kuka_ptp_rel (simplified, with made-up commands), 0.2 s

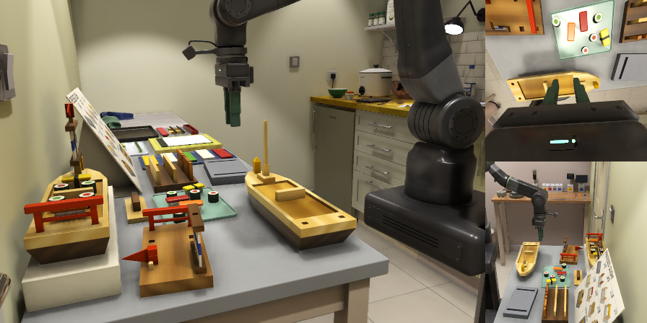R joints -76 27 82 0 71 -5, 239 444 217, 1 0 -100, 99 -15 1, 29. Torso joints 480. Base. Camera -535 784 337, 88 -41 -25, -43 -90 -3

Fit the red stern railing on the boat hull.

PTP_REL {A1 -2.28, A2 5.08, A3 -3.57, A4 0.21, A5 -1.48, A6 3.13}
